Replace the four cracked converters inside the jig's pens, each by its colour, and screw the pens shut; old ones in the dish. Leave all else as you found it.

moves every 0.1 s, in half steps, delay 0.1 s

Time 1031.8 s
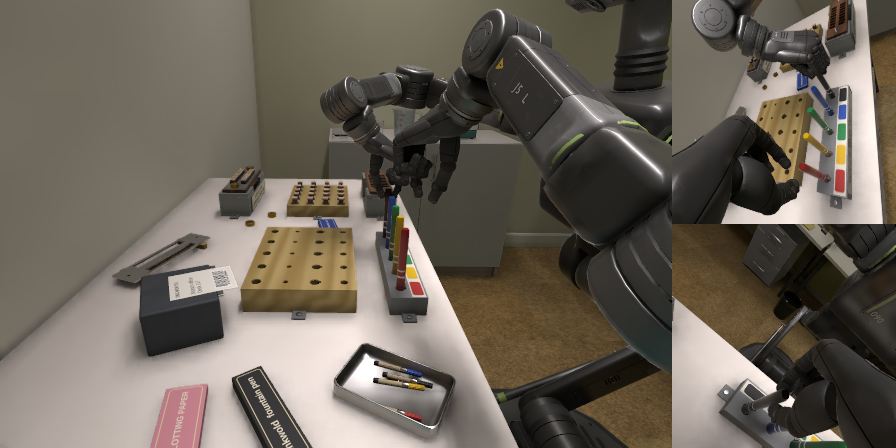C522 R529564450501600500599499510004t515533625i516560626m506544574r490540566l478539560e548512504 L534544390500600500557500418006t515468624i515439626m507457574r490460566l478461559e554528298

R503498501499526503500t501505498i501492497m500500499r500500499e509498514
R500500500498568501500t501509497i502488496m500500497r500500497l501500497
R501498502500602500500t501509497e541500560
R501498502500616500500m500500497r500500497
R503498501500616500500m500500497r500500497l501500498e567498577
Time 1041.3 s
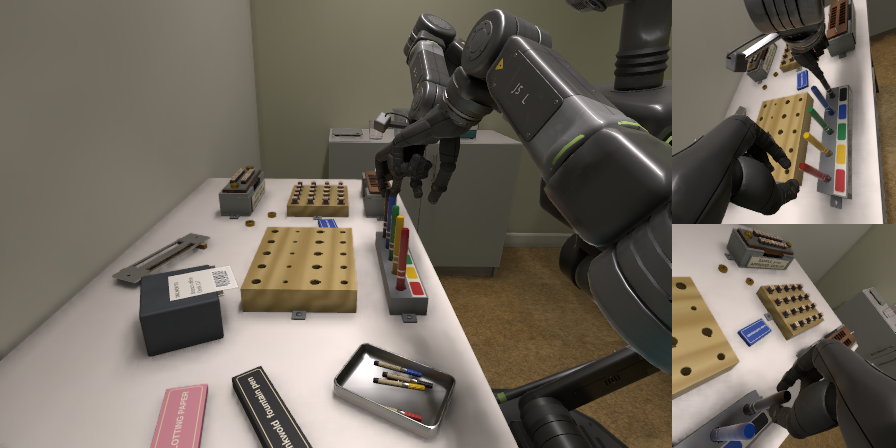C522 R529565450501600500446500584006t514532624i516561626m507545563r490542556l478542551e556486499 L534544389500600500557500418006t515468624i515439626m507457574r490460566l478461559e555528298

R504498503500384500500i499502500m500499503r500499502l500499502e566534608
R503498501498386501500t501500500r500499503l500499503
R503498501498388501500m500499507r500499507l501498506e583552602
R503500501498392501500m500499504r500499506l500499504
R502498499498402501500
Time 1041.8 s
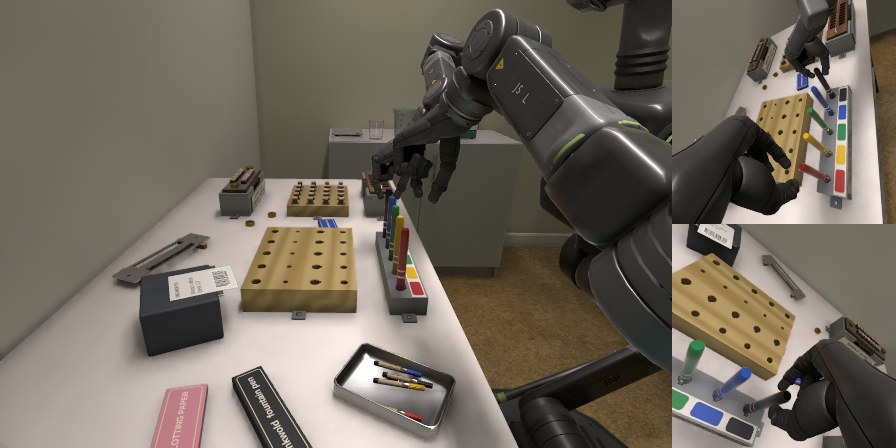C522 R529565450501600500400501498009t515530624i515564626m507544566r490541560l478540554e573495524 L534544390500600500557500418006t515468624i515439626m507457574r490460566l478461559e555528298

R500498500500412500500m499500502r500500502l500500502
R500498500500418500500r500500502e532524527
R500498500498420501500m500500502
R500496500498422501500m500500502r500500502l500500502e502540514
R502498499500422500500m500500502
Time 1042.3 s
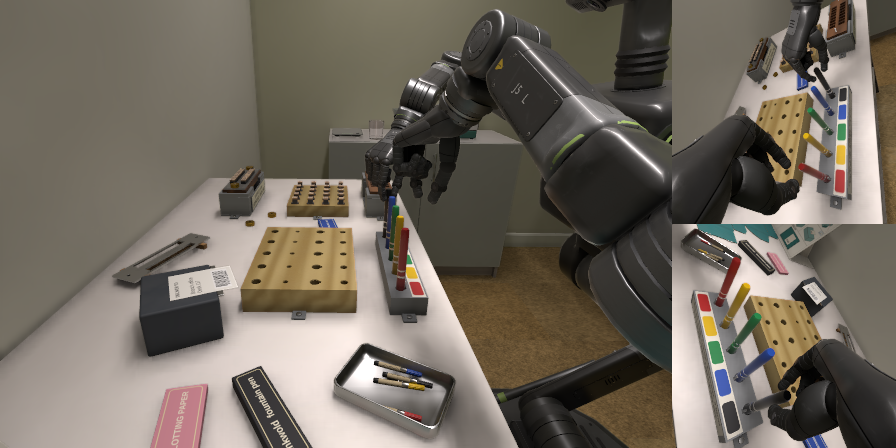C522 R529565450500600500431501428009t515530624i515564626m506543571r490540565l478540558e584504535 L534544390500600500557500418006t515468624i515439626m507457574r490460566l478461559e555528298

R503500501500416500500m500500502
R502498499500408500500m500500502l501499501
R502498499500402500500m500500502
R501498497500394500500
R501498497498386501500e422510446
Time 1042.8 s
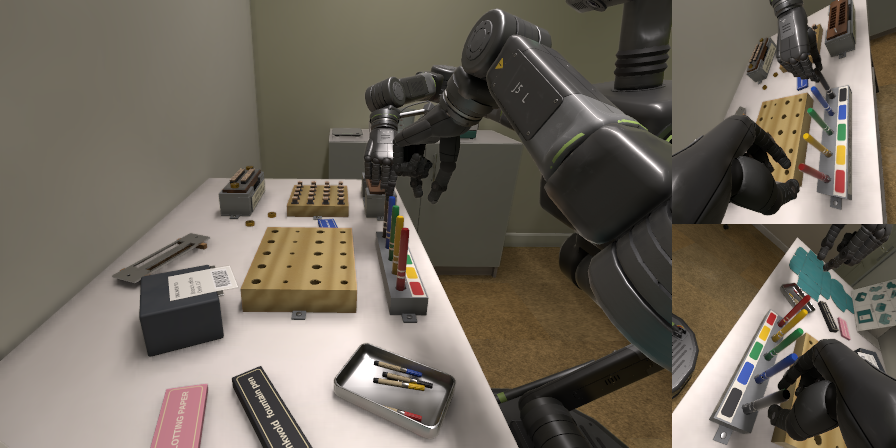C522 R529565450500600501499501400009t515530624i515564626m506543573r490540566l479539560e576512533 L534544390500600500557500418006t515468624i515439626m507457574r490460566l478461559e555528298

R501498497498384501500
R502498499500384500500e422500428
R504498498500382500500
R502498499501382502500e434496420
R502498499501384502500
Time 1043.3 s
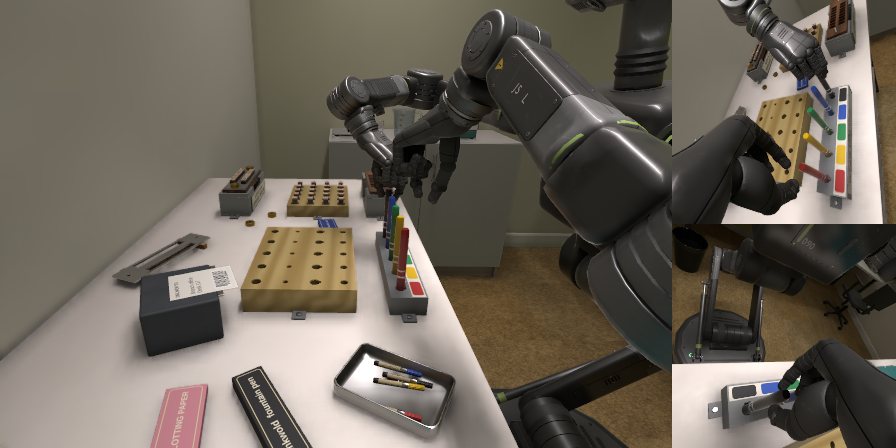C522 R529565450500600499579499438009t515530624i515564626m506543574r490540566l479539560e556514517 L534544390500600500557500418006t515468624i515439626m507457574r490460566l478461559e554528298

R503498501503402501500t500504500i501494500e462482438
R503498501503444501500
R501498502503484501500t500504500i501493499
R501500502501502502500t500504500
R501500502501522502500t500503499i500495498r500500499l500500499
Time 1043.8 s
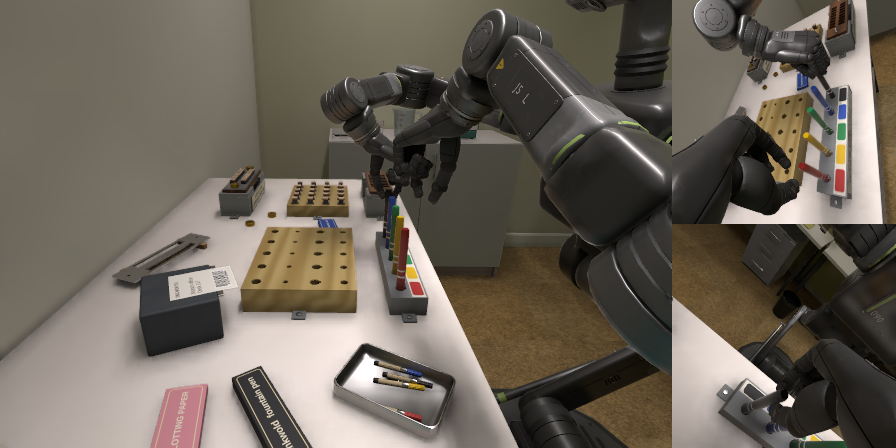C522 R529564450501600500599499510004t515533624i516560626m506543574r490540566l479539560e548511505 L534544389500600500557500418006t515468624i515439626m507457574r490460566l478461559e554528298

R501498502501562502500t501507497i501491497m500500497r500500497l500500498e523498536
R501498502500598500500t501508497i502490497l501500497
R501498502500616500500m500500497r500500497e557500575
R504498503498618501500m500500497r500500497l501500497
R503498501498620501500m500500497e577498579
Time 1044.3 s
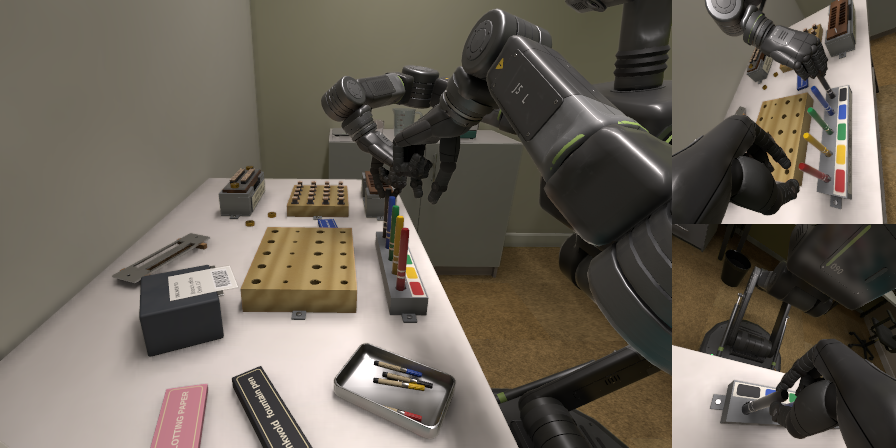C522 R529565450500600501588500453002t515534624i516558625m506543571r491540563l479539557e555512514 L534544390500600500557500418006t515468624i515439626m507457574r490460566l478461559e555528298

R503498501498618501500m500500497r500500497l500500497
R503498501500618500500e580490562
R503498501500614500500t503508498m500500497r499500497l500500498
R502498499498606501500e568480537
R502498499498594501500m500500497r500501498l500501498e556470525
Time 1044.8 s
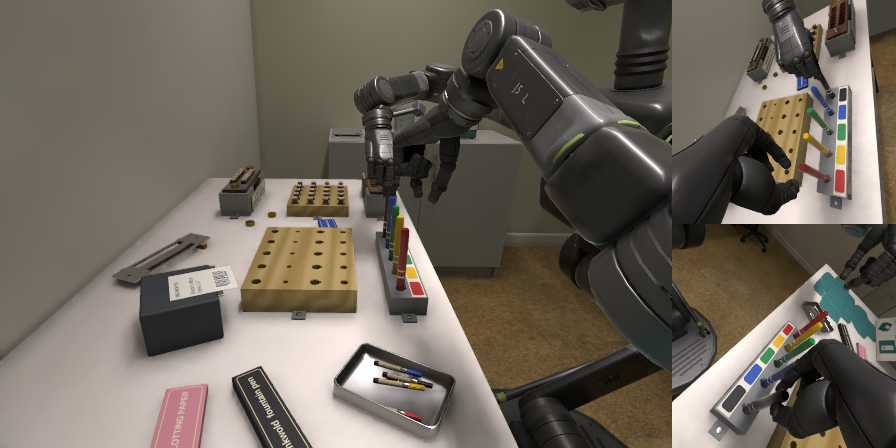C522 R529565450501600501505501400002t514534624i516558626m507544567r491540559l479539554e575510531 L534544390500600500557500418006t515468624i515439626m507457574r490460566l478461559e555528298

R504498500498588501500
R504498500499580503500m500501497r500501499l500501499
R504500498501576502500
R504498498502578499500r499501499l500501499e495500498
R504498498500582500500e477520493
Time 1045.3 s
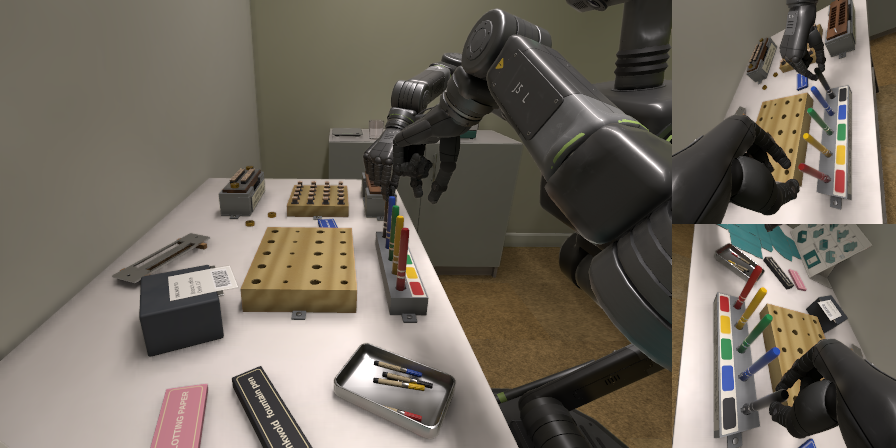C522 R529565450500600500435500424003t515534624i516558626m507545563r490541557l479540552e584503535 L534544390500600500557500418006t515468624i515439626m507457574r490460566l478461559e555528298

R504500498499586503500
R504498498501592502500r500502499l500501500
R503498496501600502500
R503498496500608500500
R501498497500612500500e413452399
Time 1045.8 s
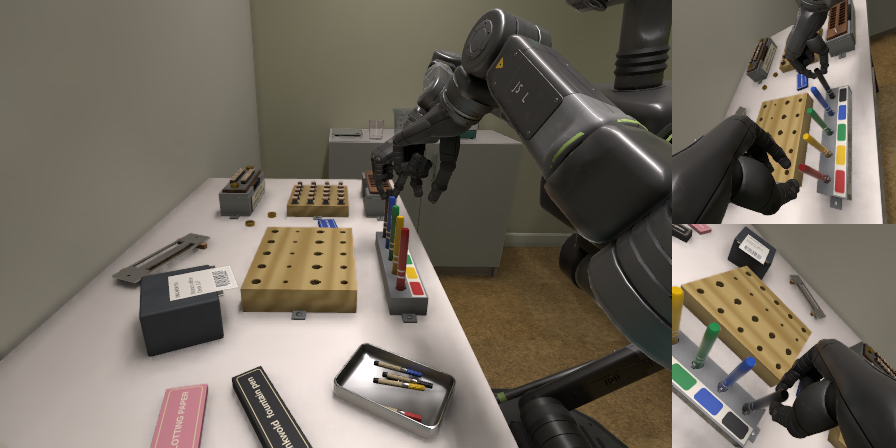C522 R529565450501600500402501483003t515534624i516558626m507545563r490542556l478541551e574501528 L534544390500600500557500418006t515468624i515439626m507457574r490460566l478461559e555528298

R502498499503618501500
R502498499503620501500e426466389
R503498496503618501500t506507498e445462391
R503498496502618499500i500493498e468448398
R504498498502588499500t503504499i500496499e485458425
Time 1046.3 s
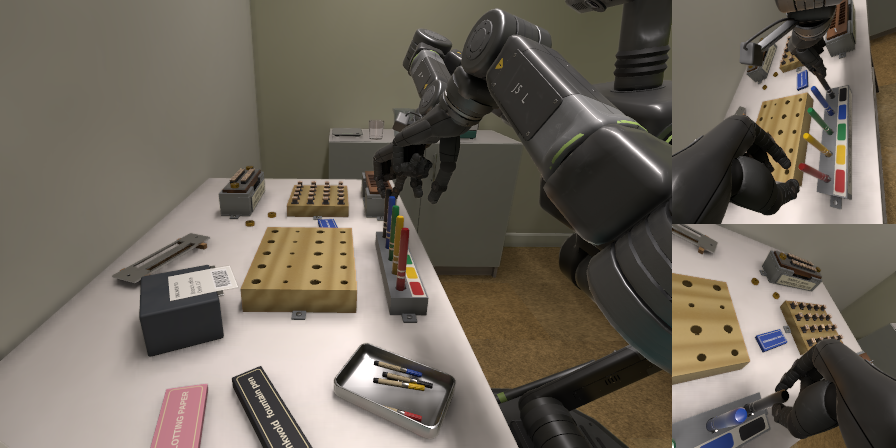C522 R529565450500600499440501580002t512534624i517558625m507545563r490543556l478542551e555491503 L534544390500600500557500418006t515468624i515439626m507457574r490460566l478461559e554528298

R502498499500544500500t499500500i500499500
R501498502500508500500t498499500i501500500
R503498501500496500500t499498500i501501499
R503498501500468500500t500498500i500501499
R502498499500426500500t500497500i500502500
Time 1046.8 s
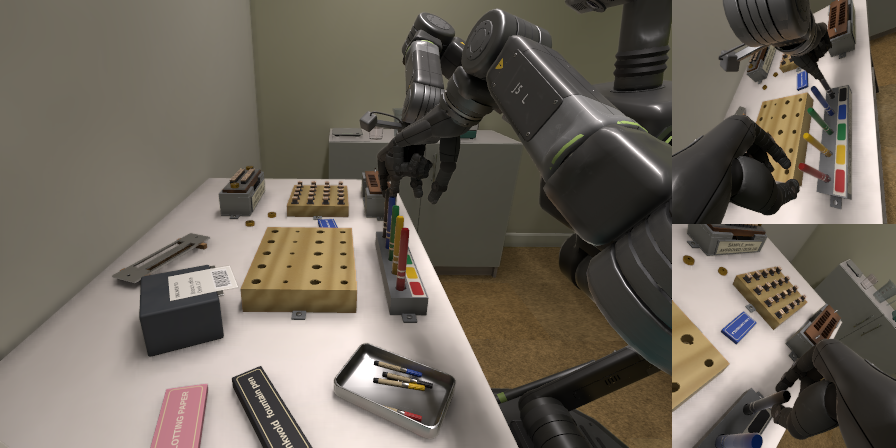C522 R529565450500600500474500597005t512532624i517560626m507545563r490543556l478542551e554486494 L534544390500600500557500418006t515468624i515439626m507457574r490460566l478461559e554528298

R503498501500396500500t500499500i499501500e538500566
R503498501500384500500
R503498501500384500500t501501500i500502500m500500502r500499501l500499501e561522602
R503498501498384501500t502500500i500502500r500499502l500500503
R503498501499388503500m500497504r500497503l500500503e581550608
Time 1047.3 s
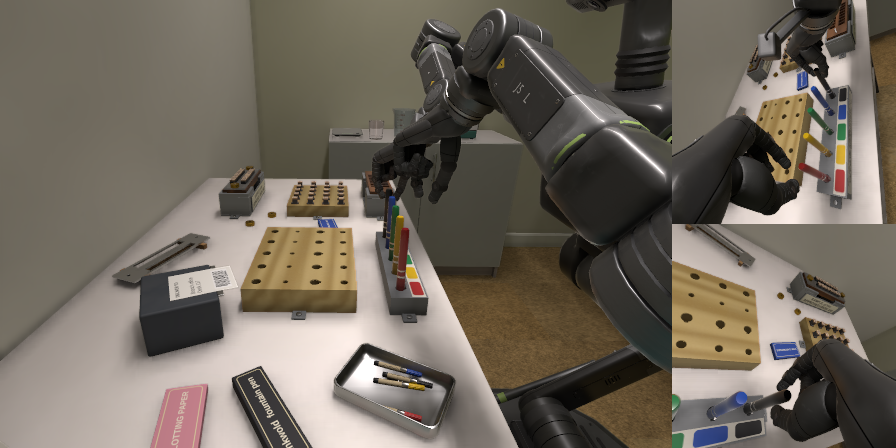C522 R529565450501600500411501545008t512531624i516562626m507545563r490543556l478542551e563488511 L534544390500600500557500418006t515468624i515439626m507457574r490460566l478461559e555528298

R501498502499394503500i499500500m500499506r500499506l501499503
R501498502500414500500t502503501i500495500m500500509r500499508l501498506
R500496500500452500500
R502498499500488500500t501504501i500494500
Rt501505500i500499500
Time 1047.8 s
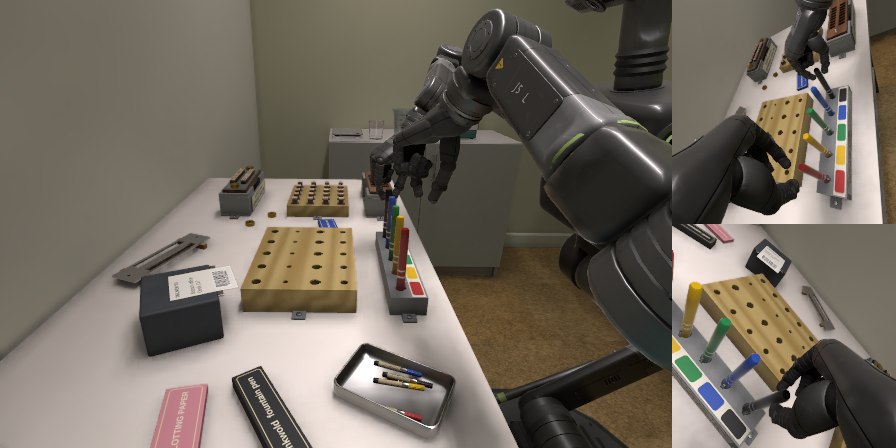C522 R529565450500600500405500468005t515532625i516561626m507543573r490540565l479539558e579499531 L534544390500600500557500418006t515468624i515439626m507457574r490460566l478461559e554528298

R502500499500522500500t500504498i500495498
R503500501500560500500t501508497i501491497m500500498r500500498l500500498e454486464
R502500499500594500500t501508497i502489497m500500497r500500497l501500497
R501498497500610500500t502509498
R501498497500614500500m500500497r500500497l501501497e418458395
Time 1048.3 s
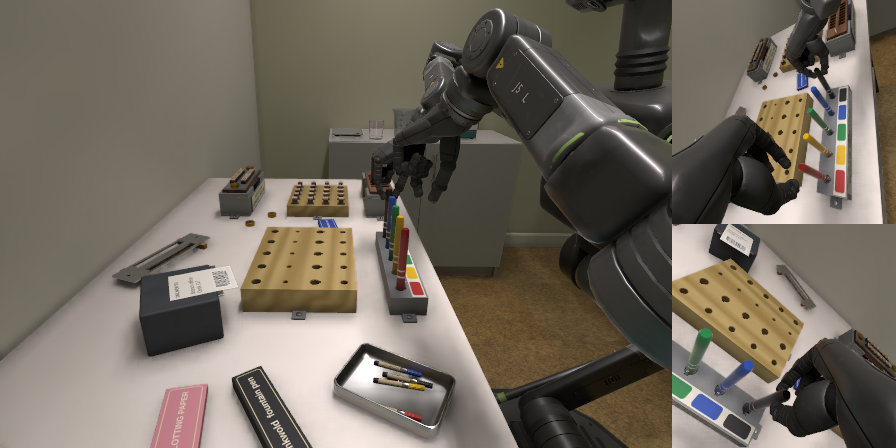C522 R529565450500600500400500504002t514534624i516559626m507544572r490540564l479539558e571497524 L534544390500600500557500418006t515468624i515439626m507457574r490460566l478461559e554528298

R502498499500618500500i501492497m500500497r500500497e432452386
R503498501503618501500t506509497m500500497l500500498
R503498501502618499500t507509498i500494498m500500497r500500497l500500498e454478407
R504498500500602500500t504505499i500496499m500500499r500500499e471484428
R503496501500562500500t500501500i500498500m500500501r500500501l500500501
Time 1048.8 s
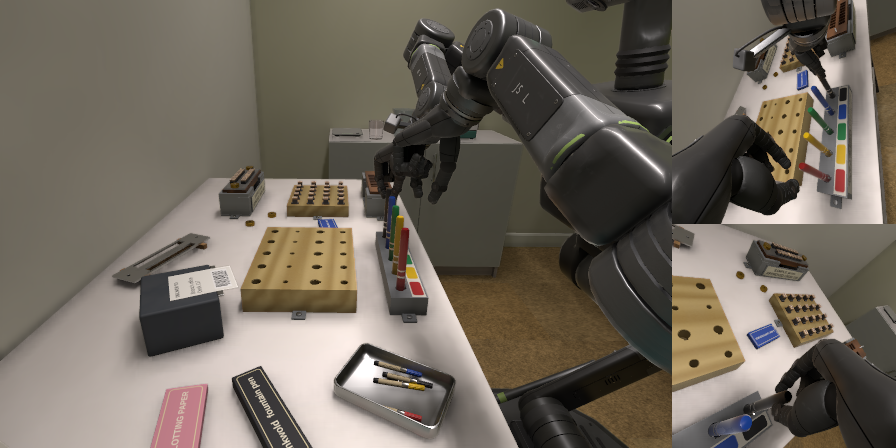C522 R529565450500600500451500587002t512534624i517558625m507544568r490540560l479540554e555488499 L534544389500600500557500418006t515468624i515439626m507457574r490460566l478461559e555528298

R505498502500522500500t497498500i501500500m500500502
Rt497497500i500501500
R505498502t499497500i500502500
Rt499497500i499502499
Rt501496500i499504499m500500501r500500501l501500501
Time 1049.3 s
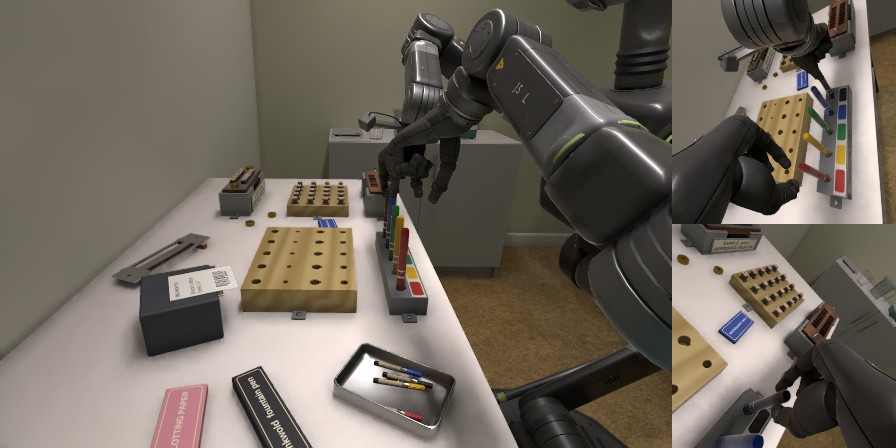C522 R529565450500600500477500597005t512532624i517560626m507544569r490540561l478540555e553486494 L534544390500600500557500418006t515468624i515439626m507457574r490460566l478461559e555528298

Rt502498500i498505499m500500503r500500502l500500502
Rt503499500i499503500m500499503r500500503l500499503
Rm499499503
Rm499500502r500500502l500500502
Rt501500500r500500502
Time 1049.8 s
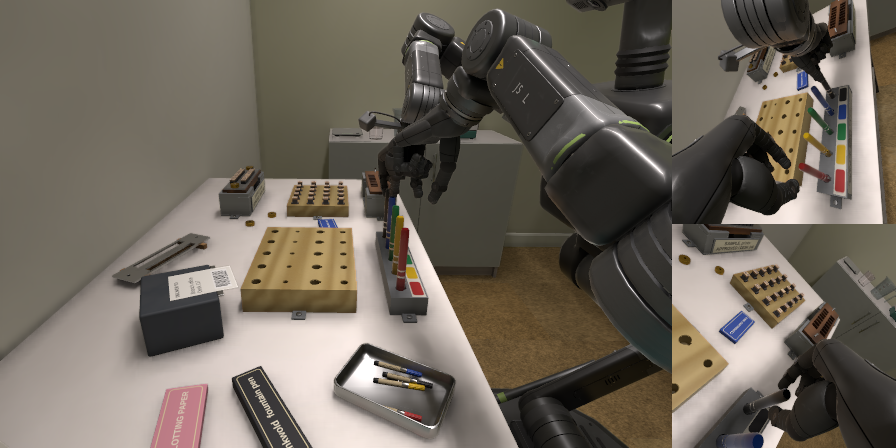C522 R529565450500600500477500597010t514529624i515565625m507544572r490540564l478539557e553486494 L534544390500600500557500418006t515468624i515439626m507457574r490460566l478461559e555528298

hold
Rm500500501l501500501
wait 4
R501498502
hold
hold
R503488501t500498500i499501500e507488497 Li500499500
R503474501t500493500i499507500e516472492 Lt500506500i500493500
R503456501t500490500i499509500e525460493 Lt500512500i500488500
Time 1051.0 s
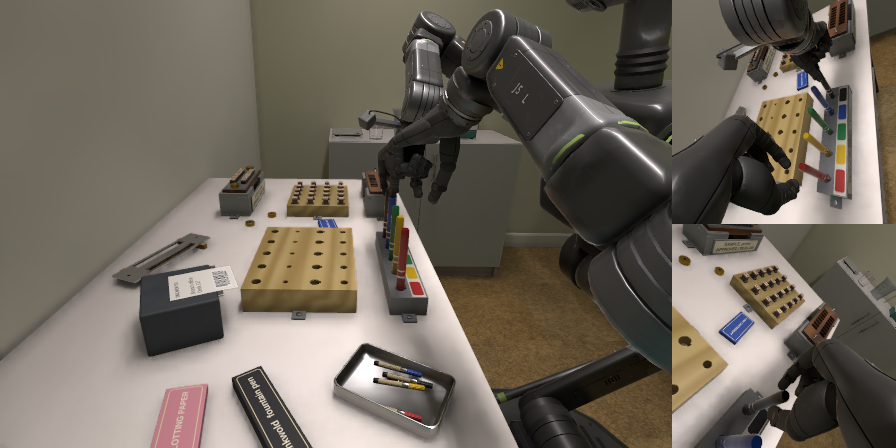C522 R529564450500600500477500597011t515528624i515565625m506543574r490540566l479539560e554485494 L534544390500600500557500418006t515468624i515438626m507457574r490460566l478461559e555528298

R503444501t500492500i500508500 Lt500512500i499488500
R503448501
R503464501500494500500e510496511 Lt500503500i500497500
R501480502500458500500
R501494502500418500500
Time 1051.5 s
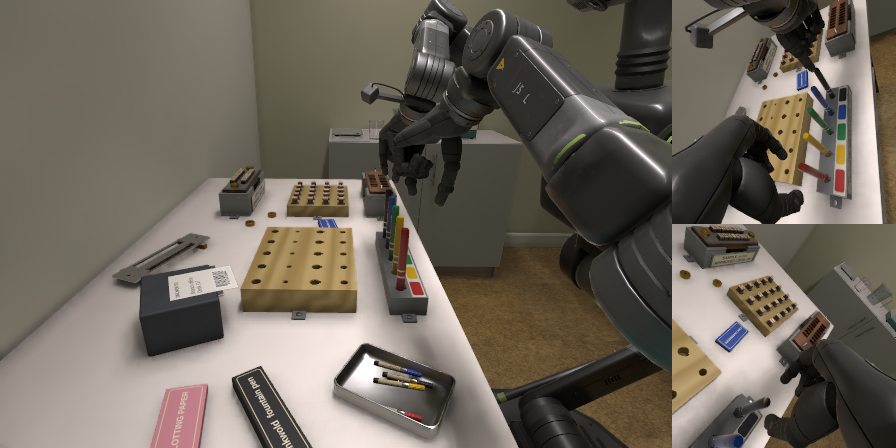C522 R529553450500600500473500596025t515519624i515574625m506544574r490540566l479539560e559478494 L534544389500600500557500418025t515481624i515426626m507457574r490460566l478461559e555528298

R503498501500398500500
R503498501500392500500e542528586
R503498501500392500500
R503498501500392500500e560550600
R503498501500394500500
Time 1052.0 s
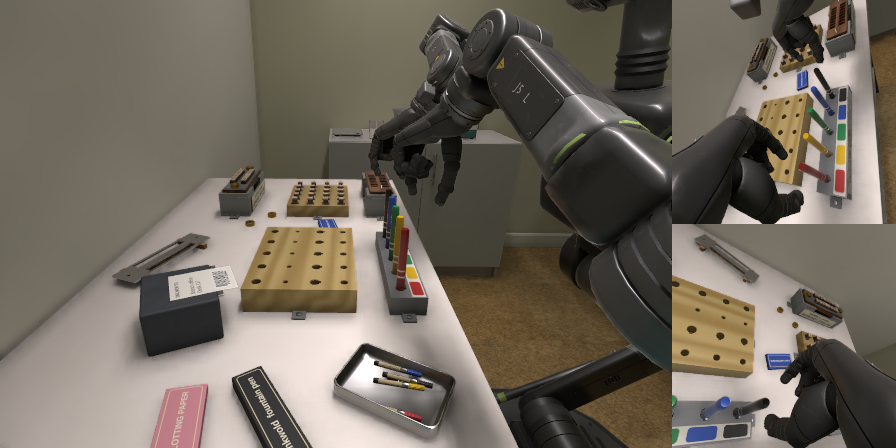C522 R529552450501600500407500538025t515519624i515574625m506544574r490540566l479539560e568485513 L534544390500600500557500418025t515481624i515426626m507457574r490460566l478461559e555528298

R503498501500394500500
R503498501498398501500e562566571
R500498500498404501500
R500498500498408501500
R502500499500410500500
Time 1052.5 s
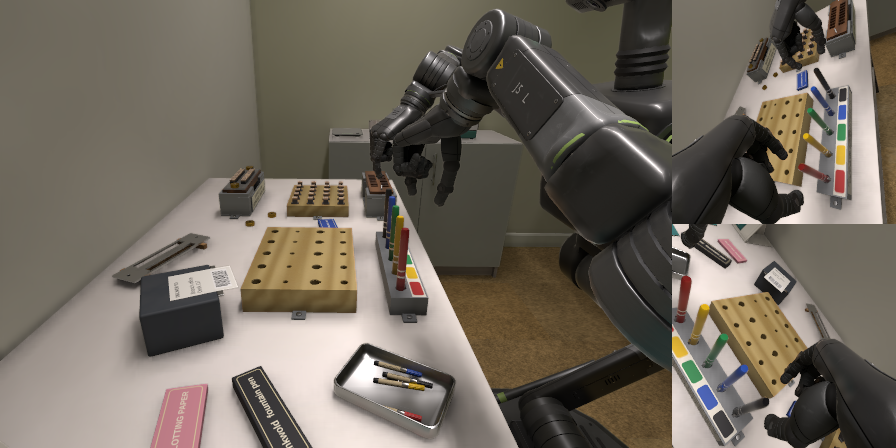C522 R529552450500600501413500451025t515519624i515574625m506544574r490540566l479539560e583500533 L534544390500600500557500418025t515481624i515426626m507457574r490460566l478461559e555528298

R500496504498422501500
R501492517498456501500
R503484539
R504476565
R503468587
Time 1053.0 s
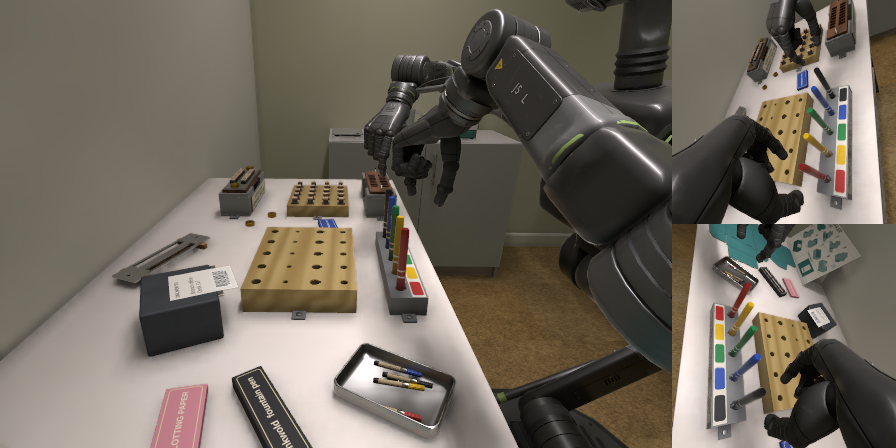C522 R529551456500600500442499419025t515519624i515574625m506544574r490540566l479539560e587508538 L534544390500600500557500418025t515481624i515426626m507457574r490460566l478461559e555528298

R504466599
R503464602
R502464598
R502468585
R502476561
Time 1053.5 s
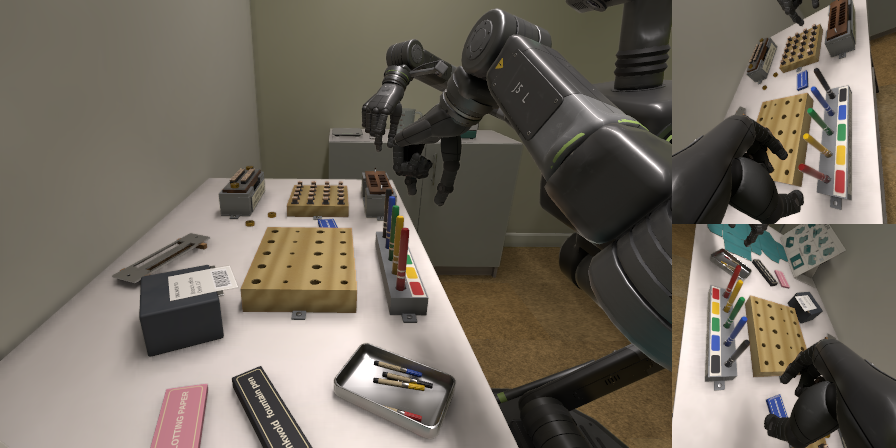C522 R529542481500600499441499419025t515519624i515574625m506544574r490540566l479539560e602516544 L534544390500600500557500418025t515481624i515426626m507457574r490460566l478461559e555528298

R502484537
R502492514
hold
hold
hold
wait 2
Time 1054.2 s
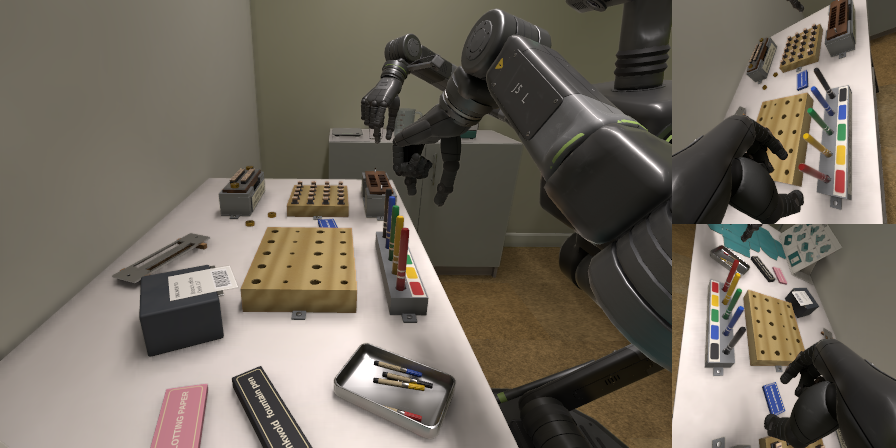C522 R529540488500600500441500419025t515519624i515574625m506544574r490540566l479539560e605518544 L534544390500600500557500418025t515481624i515426626m507457574r490460566l478461559e555528298

R502496495
hold
hold
hold
hold
hold
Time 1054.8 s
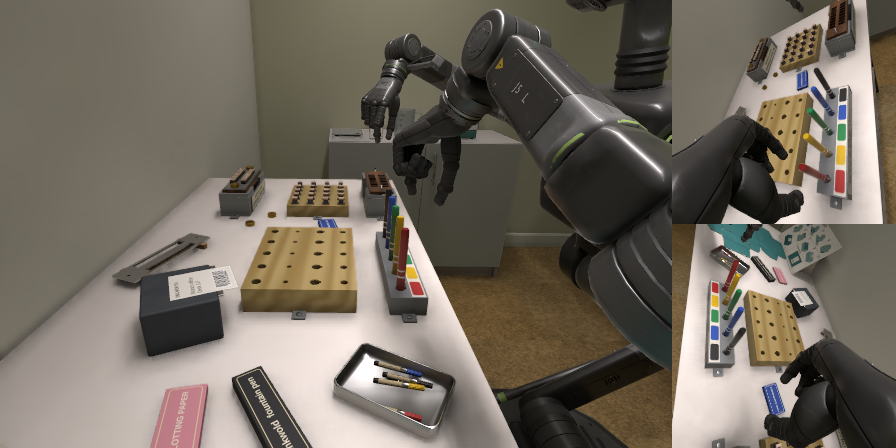C522 R529540487500600500441500419025t515519624i515574625m506544574r490540566l479539560e604518544 L534544390500600500557500418025t515481624i515426626m507457574r490460566l478461559e555528298

hold
hold
hold
hold
hold
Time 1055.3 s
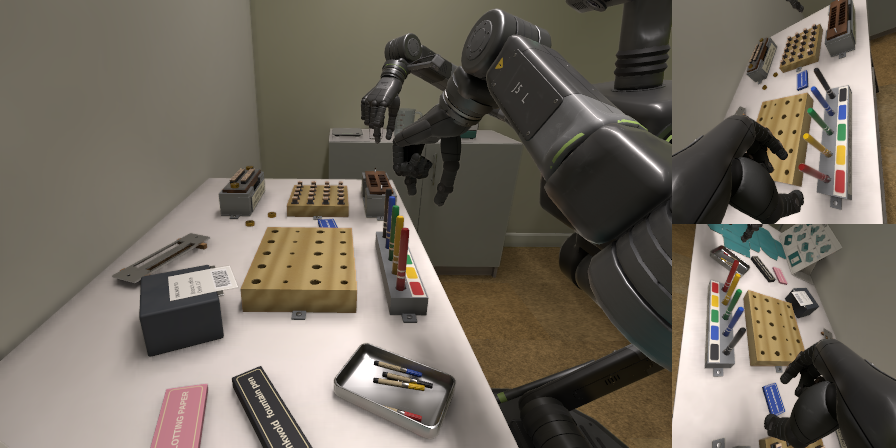C522 R529540487500600500441500419025t515519624i515574625m506544574r490540566l479539560e604518544 L534544390500600500557500418025t515481624i515426626m507457574r490460566l478461559e555528298

done
